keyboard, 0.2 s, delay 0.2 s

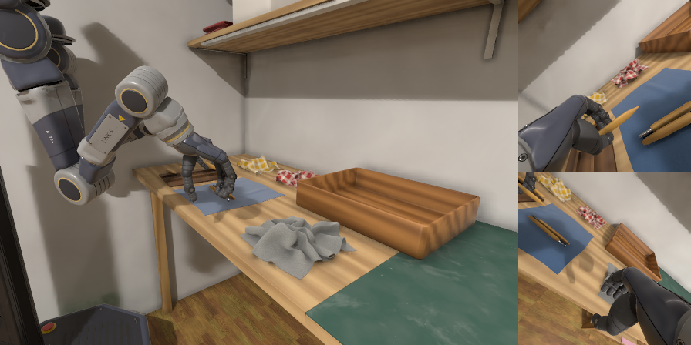R -111 201 563, 0 100 0, 82 0 58, 44, tips 15 18 124, 21 76 125, 4 76 125, -12 77 122, -28 79 109. L -176 238 960, 29 94 18, -80 34 -50, 9, tips 15 -34 124, 24 -58 125, 7 -58 125, -10 -42 56, -22 -42 51. Base. Camera 1070, 0 27 96, 100 -1 0

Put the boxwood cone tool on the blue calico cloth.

R> x1 L> d10 f7 s35 x9
